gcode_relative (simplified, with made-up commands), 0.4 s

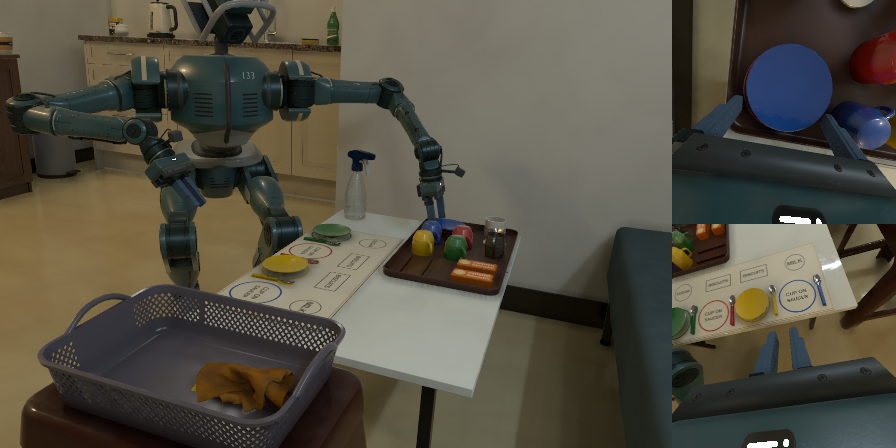R 467 -116 177, 45 54 -71, 77 -64 0, 17. L 306 596 40, 15 18 -97, 77 -64 0, 110. Base. Camera 1752 -201 543, -90 30 -31, 30 95 4

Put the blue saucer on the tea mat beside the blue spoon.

T2 G91 G1 X7.2 Y9.6 Z-3.2 A0.0 B0.0 C0.3 S97.0
